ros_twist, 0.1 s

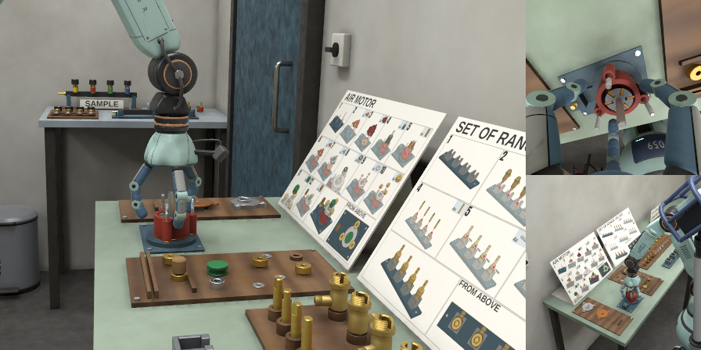R 362 38 46, 0 0 -100, -77 -64 0, 84, tips 0 -50 147, 43 25 147, -43 25 147. Base. Camera 225 -1052 364, 27 94 -22, 96 -26 4

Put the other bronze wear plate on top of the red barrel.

twist: {linear: {x: 0.002, y: -0.008, z: 0.017}, angular: {x: 0.00, y: 0.00, z: 0.00}}
gripper: {position: 0.084}
thumb: {thumb_x: 0.000, thumb_y: 0.000, thumb_z: 0.000}
index: {index_x: 0.000, index_y: 0.000, index_z: 0.000}
middle: {middle_x: 0.000, middle_y: 0.000, middle_z: 0.000}
cmd_vel: {linear: {x: 0.000, y: 0.000}, angular: {z: 0.00}}
